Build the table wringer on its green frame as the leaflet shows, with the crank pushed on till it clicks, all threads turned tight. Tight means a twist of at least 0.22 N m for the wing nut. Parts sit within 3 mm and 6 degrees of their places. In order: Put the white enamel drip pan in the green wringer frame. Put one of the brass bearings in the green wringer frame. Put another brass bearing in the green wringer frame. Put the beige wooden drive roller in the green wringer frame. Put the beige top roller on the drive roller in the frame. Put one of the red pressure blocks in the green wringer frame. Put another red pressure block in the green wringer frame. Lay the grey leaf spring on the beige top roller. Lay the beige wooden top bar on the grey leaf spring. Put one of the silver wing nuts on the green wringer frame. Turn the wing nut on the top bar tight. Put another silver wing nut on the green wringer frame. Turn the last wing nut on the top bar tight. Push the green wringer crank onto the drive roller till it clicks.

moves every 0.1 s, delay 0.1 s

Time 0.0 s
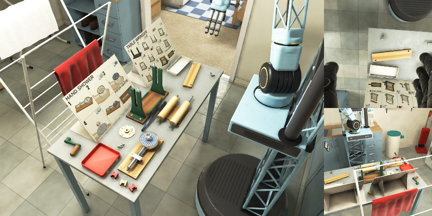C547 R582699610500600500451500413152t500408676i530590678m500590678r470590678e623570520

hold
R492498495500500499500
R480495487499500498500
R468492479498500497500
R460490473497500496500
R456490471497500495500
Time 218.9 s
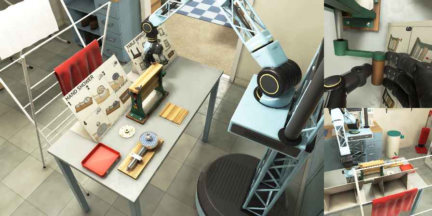C547 R490757588509599494414511549019t500478675i530521678m500521678r470520678e561614550

R497499495
R498499496
hold
hold
hold
R498500497
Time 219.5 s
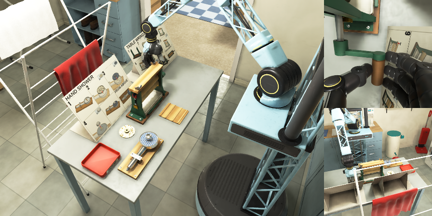C547 R489757586509599494414511549019t500478675i530521678m500521678r470520678e561613549

R497500493
R496499492
R496499493
R497499494
R497499495
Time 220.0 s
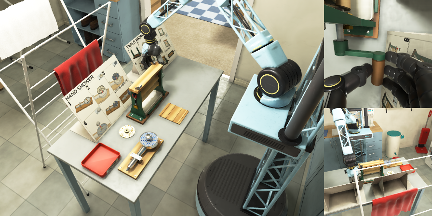C547 R487757583509599494414511549019t500478675i530521678m500521678r470520678e559613548

R497499494
R497499494t500526488
R497500494
hold
hold
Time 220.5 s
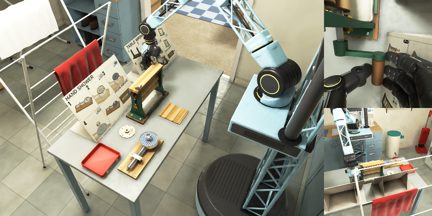C547 R487757582509599495414511550019t500478675i530521677m500521678r470520678e559613547

R499499497
R501499500
R502499502
R504499505
hold
R502500503
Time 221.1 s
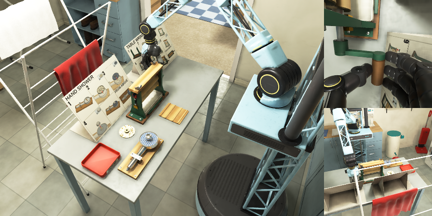C547 R487757583509599494414511549019t500478675i530521678m500521678r470520678e559613548

R502500503
hold
hold
R501499501
R500500499t500520492i500488496m500488496r500488496
R499500499t500507498i500496499m500496499r500496499
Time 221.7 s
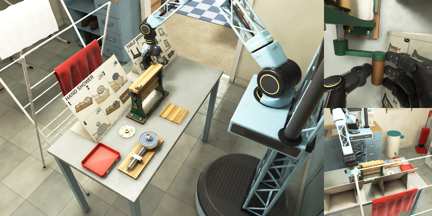C547 R487757583509599494414511549019t500478675i530521678m500521678r470520678e559613548

Rt500499500i500501500m500501500r500501500
hold
Ri500501500m500501500
Rt500500499r500501500
Rt500498500i500503500m500503500r500503500
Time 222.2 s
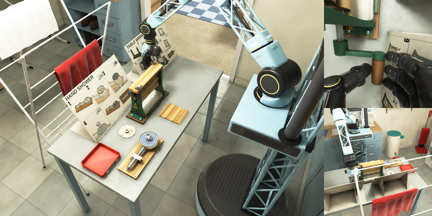C547 R487757583509599494414511549023t500476676i530523678m500523678r470522678e559613548

Rt500493500i500507500m500507500r500507500
Rt500489500i500510500m500510500r500510500
hold
Rm500505500
Rt500497500
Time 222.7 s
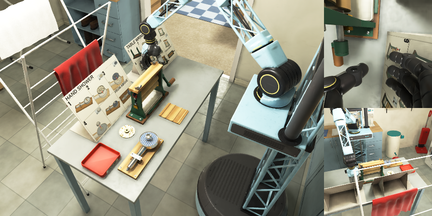C547 R487757583509599494414511549040t500467676i530532678m500531678r470531678e559613548

R500497500r500501500
R501486501
R503472504
R507460507
R512454509e522476495
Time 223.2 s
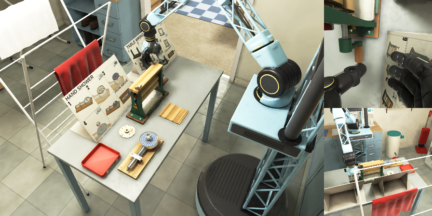C547 R487751583509599494414511549045t500465676i530533678m500533678r470533678e561610546

R517453510
R520457510
R517466508
R513477506
R507488503
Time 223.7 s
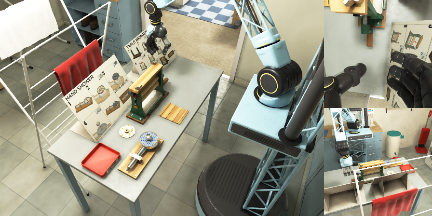C547 R497727588509599495414510549045t500465676i530533678m500533678r470533678e575596542

R503494502
hold
hold
hold
hold
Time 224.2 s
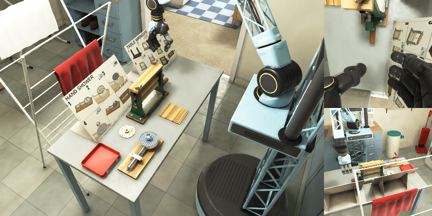C547 R498725589509599494414511549045t500465676i530533678m500533678r470533678e575595541

hold
hold
hold
hold
hold
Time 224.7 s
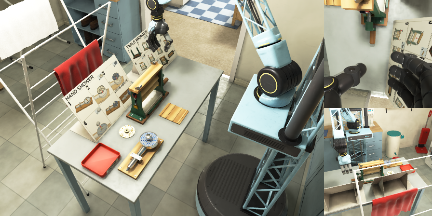C547 R498725589509599494414511549045t500465676i530533678m500533678r470533678e575595541

done
